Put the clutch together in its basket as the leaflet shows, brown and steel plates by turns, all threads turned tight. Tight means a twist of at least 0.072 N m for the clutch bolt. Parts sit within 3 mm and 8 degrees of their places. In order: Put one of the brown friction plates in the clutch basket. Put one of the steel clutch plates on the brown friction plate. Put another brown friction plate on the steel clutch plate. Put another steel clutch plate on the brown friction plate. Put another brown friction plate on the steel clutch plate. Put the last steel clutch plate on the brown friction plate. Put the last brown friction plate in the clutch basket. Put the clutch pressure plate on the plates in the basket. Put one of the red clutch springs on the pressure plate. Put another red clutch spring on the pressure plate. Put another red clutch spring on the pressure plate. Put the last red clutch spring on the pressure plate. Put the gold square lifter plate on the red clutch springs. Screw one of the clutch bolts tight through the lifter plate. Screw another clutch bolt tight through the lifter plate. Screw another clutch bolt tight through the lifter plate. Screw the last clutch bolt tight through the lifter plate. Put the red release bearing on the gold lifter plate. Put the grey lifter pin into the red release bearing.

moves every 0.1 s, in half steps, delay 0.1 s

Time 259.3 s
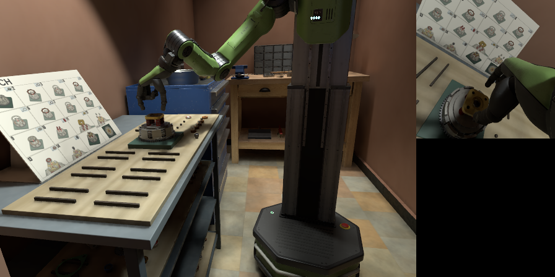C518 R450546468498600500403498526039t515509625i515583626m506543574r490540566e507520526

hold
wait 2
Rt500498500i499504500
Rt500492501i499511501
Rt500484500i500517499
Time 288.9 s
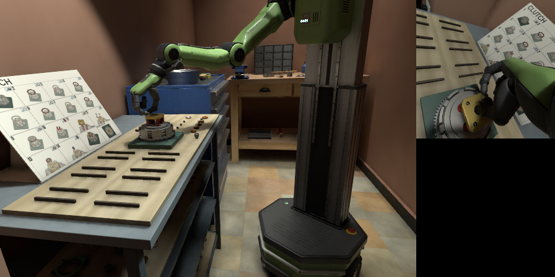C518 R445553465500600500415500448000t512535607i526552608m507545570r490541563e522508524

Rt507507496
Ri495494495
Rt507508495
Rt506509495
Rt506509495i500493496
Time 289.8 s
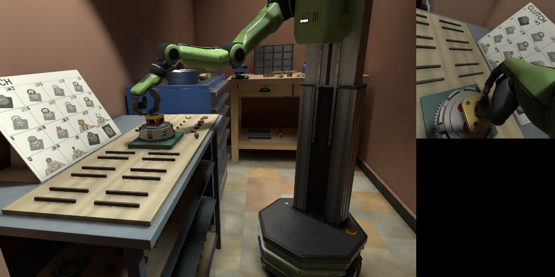C518 R445553465500600500415500448002t518533607i520555608m507545570r490541563e522508524

Rt497499499i502503499
Rt493501500i507500500
Rt491502500i509497500
R500500500t492503500i505496500
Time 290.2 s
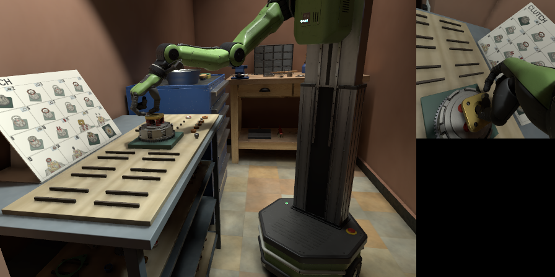C518 R445553464500600500415500448005t514532606i523559608m507545570r490541563e522508524

Rt498504499i501495499
Rt503507498i496492497
Rt507509497i495491496
Rt507507498
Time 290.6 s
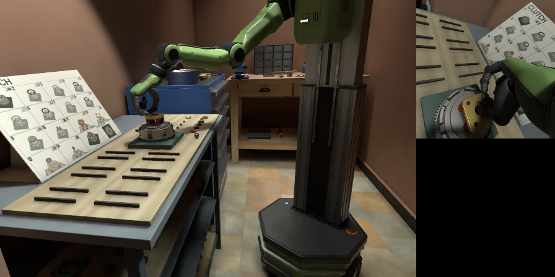C518 R445553464500600500415500448000t510536606i525552607m507545570r490541563e522508524

hold
Rt507507497i496493496
hold
Rt507507496i495493495
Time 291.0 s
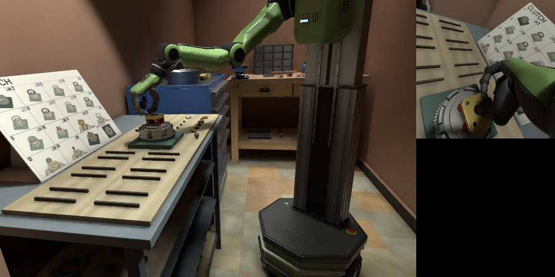C518 R445553465500600500415500448000t511535607i526552608m507545570r490541563e522508524

Rt508507495i495494495
Rt508508495
Ri499493495
Rt505509495
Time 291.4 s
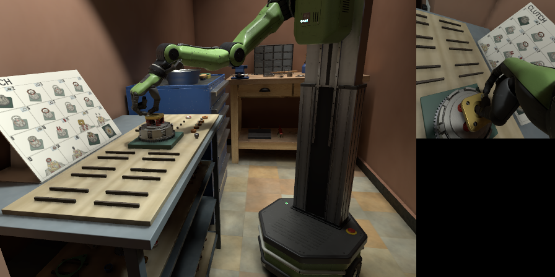C518 R445553465500600500415500448001t516534607i520554609m507545570r490541563e522508524

Rt502500499i499501499
Rt501499499i499504500
Rt501498499i500505500
Rt498498499i501503500
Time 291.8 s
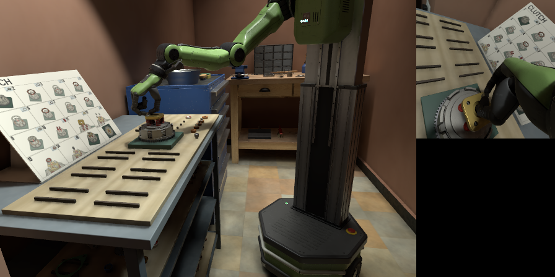C518 R445553464500600500415500448003t518533606i518557608m507545570r490541563e522508524

Rt495500500i505501500
Rt491501500i508498500
Rt491502500i507497500
Rt495503500i503496500
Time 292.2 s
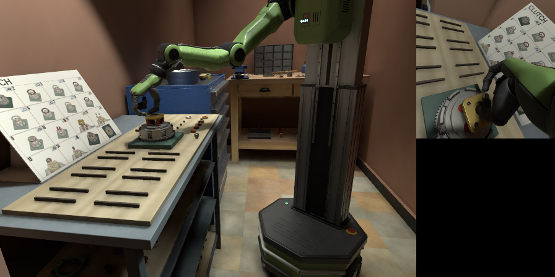C518 R445553464500600500415500448004t512532606i525558608m507545570r490541563e522508524

Rt501506499i498493498
Rt506509498i495491497
Rt507509497i495491496
Rt507507498i496493497
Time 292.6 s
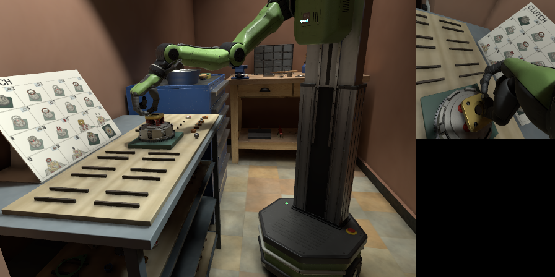C518 R445553464500600500415500448000t510536607i525552608m507545570r490541563e522508524

Ri496493496
Rt507507496
Rt507507496i496493495
Rt508508495
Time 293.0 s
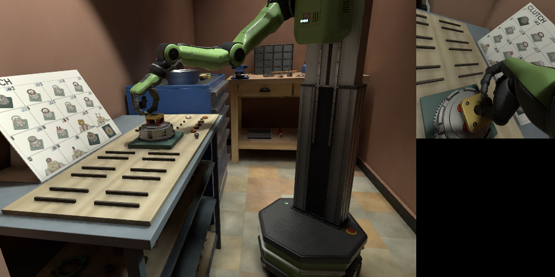C518 R445553465500600500415500448000t512535608i524552609m507545570r490541563e522508524

Ri497493495
Rt506509495i499493495
Rt505509495
hold
